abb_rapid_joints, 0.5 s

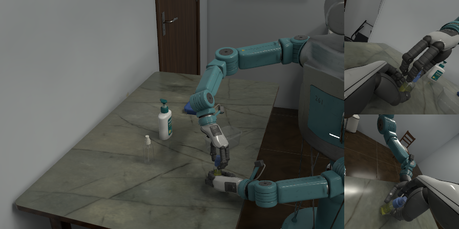R joints 96 25 -98 71 118 -53 -58, 579 -58 87, 6 1 -100, -1 100 1, 36, tips 15 21 125, 22 72 126, 4 73 125. L joints 43 2 -22 59 85 -52 -1, 581 -52 38, -28 -91 -31, -96 29 0, 23, tips 15 -28 124, 22 -66 125, 4 -66 124. Torso joints 227. Camera 1168 910 866, -35 -81 -46, -91 42 -4
T_ROB_R: MoveAbsJ [96.4,24.9,-97.8,70.8,118.4,-52.7,-58.1], vmax, fine, tool0;
T_ROB_R: g_MoveTo 36.3;
T_ROB_R: Set_thumb [15.2,21.0,124.8];
T_ROB_R: Set_index [21.8,72.1,126.0];
T_ROB_R: Set_middle [3.8,72.5,125.5];
T_ROB_L: MoveAbsJ [42.9,1.9,-22.2,59.4,85.3,-51.7,-1.1], vmax, fine, tool0;
T_ROB_L: g_MoveTo 22.7;
T_ROB_L: Set_thumb [14.8,-28.5,123.8];
T_ROB_L: Set_index [21.9,-66.4,125.4];
T_ROB_L: Set_middle [4.0,-66.0,124.5];
Set_torso [227.1];

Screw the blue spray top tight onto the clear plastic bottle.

T_ROB_R: MoveAbsJ [93.4,11.0,-91.4,43.4,124.0,-79.4,-89.1], vmax, fine, tool0;
T_ROB_R: Set_thumb [15.7,20.2,124.7];
T_ROB_R: Set_middle [3.8,72.6,125.4];
T_ROB_L: MoveAbsJ [42.9,1.9,-22.2,59.4,85.4,-51.8,-1.2], vmax, fine, tool0;
T_ROB_L: g_MoveTo 8.2;
T_ROB_L: Set_thumb [17.1,-51.2,115.7];
T_ROB_L: Set_index [20.6,-49.2,119.9];
T_ROB_L: Set_middle [4.2,-59.1,122.2];
